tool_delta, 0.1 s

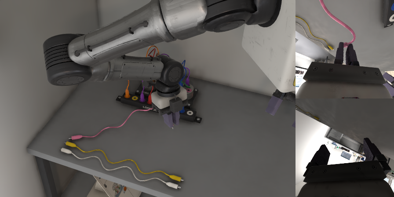R 398 844 863, -48 71 -52, 85 52 -6, 94. L 68 882 891, 10 98 -17, 88 -1 48, 11. Base. Camera 1827, 0 66 75, 100 0 0

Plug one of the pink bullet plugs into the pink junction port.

R500500500 L531509491502519520489 B500500500
